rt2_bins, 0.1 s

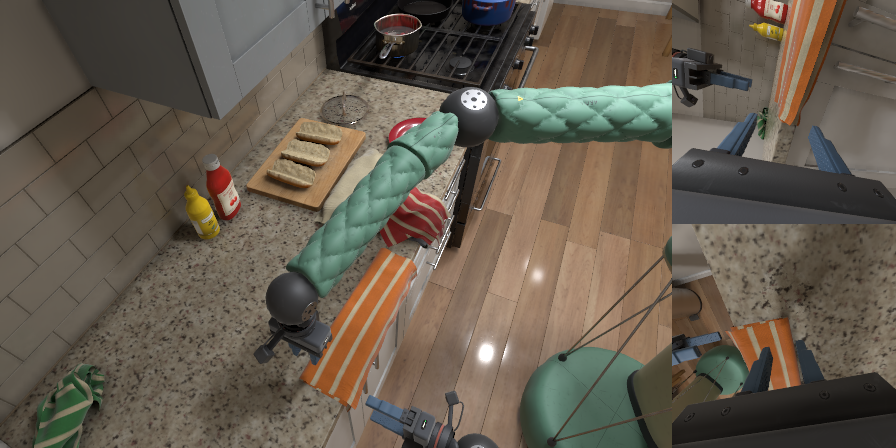R 947 161 524, 2 4 -100, 91 -41 0, 34. L 807 241 442, 91 -41 -10, -9 5 -99, 72. Base. Camera 789 516 1366, 11 -64 -76, -99 -7 -8

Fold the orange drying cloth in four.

0 129 132 120 126 131 128 177 128 128 128 128 128 128 87 128 128 128
